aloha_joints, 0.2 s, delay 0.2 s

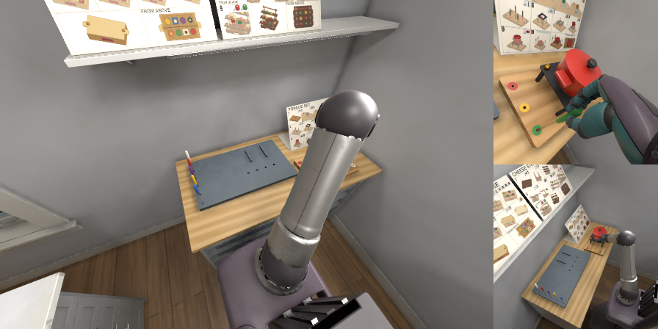R joints 51 34 -9 103 -76 -2 79, 373 -477 205, 4 -10 -99, 51 -85 11, 4, tips 16 35 124, 23 53 126, 6 56 126, -10 38 60, -21 39 55. Torso joints 810. Base. Camera 13 121 833, 60 -26 -76, -39 -92 0
[0.886, 0.598, -0.150, 1.800, -1.321, -0.034, 1.386, 0.05, 0.016, 0.035, 0.124, 0.023, 0.053, 0.126, 0.006, 0.056, 0.126, -0.010, 0.038, 0.060, -0.021, 0.039, 0.055, 0.810, 0.000, 0.000, 0.000]

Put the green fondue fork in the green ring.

[0.694, 0.651, -0.376, 1.797, -1.201, -0.121, 1.359, 0.00, 0.017, 0.043, 0.122, 0.023, 0.049, 0.124, 0.006, 0.052, 0.124, -0.010, 0.038, 0.059, -0.021, 0.039, 0.055, 0.810, 0.000, 0.000, 0.000]
